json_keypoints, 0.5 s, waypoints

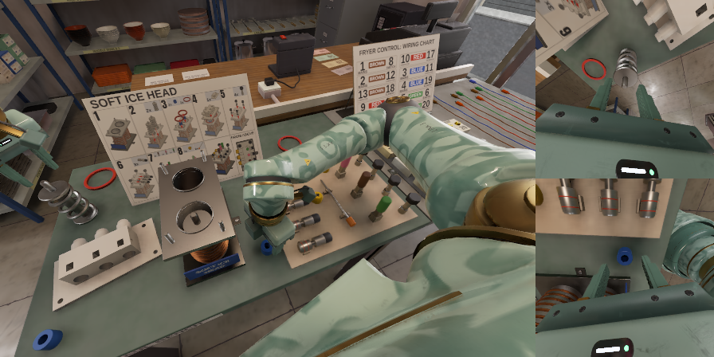R 320 -152 60, 0 0 -100, -100 -6 0, 57. L 661 211 192, 20 12 -97, -56 83 -2, 43. Base. Camera 150 -42 516, 54 -35 -76, -54 -84 0
{"right": {"points": [319.1, -152.3, 179.6, 358.0, -149.6, 59.8, 281.1, -154.5, 59.5]}, "left": {"points": [637.1, 196.8, 308.9, 643.6, 237.1, 191.7, 678.9, 184.5, 192.6]}, "base": [0.0, 0.0, 0.000]}

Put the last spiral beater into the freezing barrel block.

{"right": {"points": [319.2, -152.5, 179.5, 358.0, -149.8, 59.7, 281.2, -154.7, 59.4]}, "left": {"points": [659.1, 216.5, 306.6, 667.5, 258.0, 189.9, 702.7, 205.4, 190.9]}}
